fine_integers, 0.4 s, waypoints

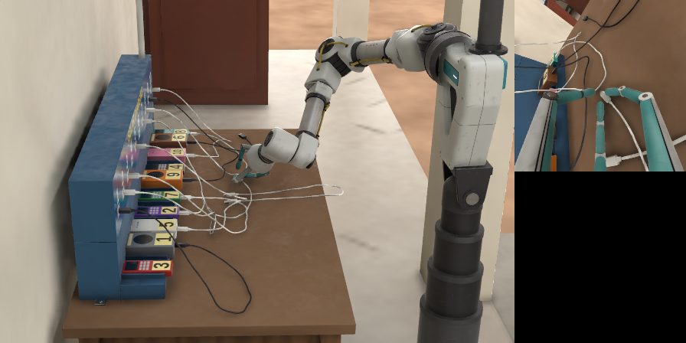R 533 -453 25, 32 -73 -60, -25 55 -80, 23, tips 0 -18 199, 15 9 199, -15 9 199. Base. Camera 664 1860 1052, -7 -91 -40, -100 8 0
53325,-45297,2518,-5633,25991,-12977,2295,0,-1816,19912,1523,868,19927,-1534,929,19931,0,0,0

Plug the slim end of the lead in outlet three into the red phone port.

53386,-45192,1526,-5641,25988,-12951,2350,0,-1856,19899,1555,877,19936,-1556,953,19940,3,-4,3
